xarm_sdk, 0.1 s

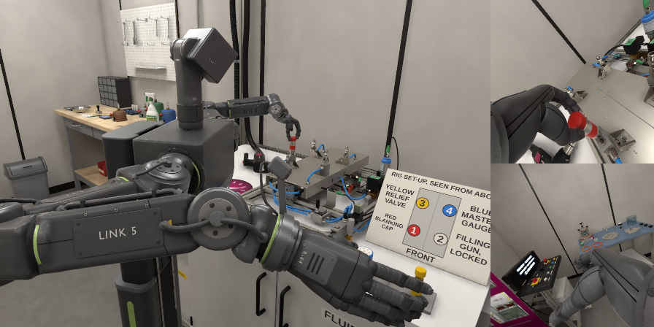R 454 -410 404, 67 61 -43, 67 -74 0, 81, tips 13 -10 103, 18 89 104, 3 90 105, -11 90 102, -24 88 86. L 250 706 264, 8 11 -99, -58 -80 -14, 28, tips 11 -17 105, 22 -56 105, 10 -59 106, -9 -36 47, -18 -35 43. Base. Camera 370 -769 650, -21 92 -33, 97 23 0
right.set_servo_cartesian([454.0, -409.7, 404.1, 179.6, -64.8, 42.3])
right.set_gripper_position(850)
right.move_thumb(12.6, -10.4, 103.3)
right.move_index(17.7, 89.0, 104.2)
right.move_middle(3.3, 89.7, 105.3)
right.move_ring(-10.5, 90.0, 102.1)
right.move_little(-23.6, 87.9, 85.7)
left.set_servo_cartesian([250.2, 705.6, 264.4, -172.1, 0.2, -36.1])
left.set_gripper_position(291)
left.move_thumb(10.6, -17.2, 104.5)
left.move_index(22.1, -56.0, 105.4)
left.move_middle(10.0, -58.7, 106.0)
left.move_ring(-8.9, -36.3, 47.2)
left.move_little(-18.2, -35.3, 43.1)
base.move(0.0, 0.0, 0.0)

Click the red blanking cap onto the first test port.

right.set_servo_cartesian([453.1, -410.0, 404.0, 179.8, -64.9, 42.2])
right.move_thumb(12.5, -10.3, 103.3)
right.move_index(17.8, 89.0, 104.3)
right.move_middle(3.3, 89.6, 105.3)
right.move_ring(-10.6, 89.9, 102.2)
right.move_little(-23.7, 87.8, 85.8)
left.set_servo_cartesian([249.2, 705.8, 266.2, -172.0, 0.2, -36.1])
left.set_gripper_position(307)
left.move_thumb(10.3, -17.7, 104.3)
left.move_index(21.8, -57.2, 105.0)
left.move_middle(11.0, -60.2, 105.9)
left.move_ring(-8.6, -36.0, 46.9)
left.move_little(-18.5, -35.2, 43.6)
base.move(0.1, -0.2, 0.0)
